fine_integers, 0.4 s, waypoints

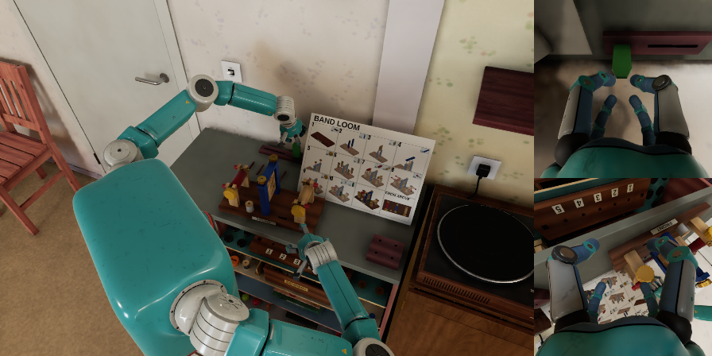R 407 -62 92, 25 67 -70, 23 66 72, 83, tips 0 -48 123, 49 0 123, 0 48 123, -48 0 123. L 661 336 121, 35 21 -92, -92 28 -29, 32, tips 0 23 123, 23 0 123, 0 -23 123, -22 0 123. Base. Camera -11 -630 1125, 33 61 -72, 83 -55 -8
40670,-6210,9230,4793,27278,11483,8336,0,-4834,12301,4865,0,12286,0,4843,12278,-4809,0,12286,66051,33618,12143,-16744,21549,-714,3170,0,2251,12330,2268,0,12300,0,-2260,12333,-2228,0,12272,0,0,0

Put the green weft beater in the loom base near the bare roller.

40686,-6209,9214,4792,27275,11482,8377,0,-4851,12301,4899,0,12286,0,4822,12285,-4811,0,12292,65932,33335,7529,-16436,21317,-842,3113,0,2210,12327,2201,0,12292,0,-2249,12337,-2204,0,12275,2,-1,3
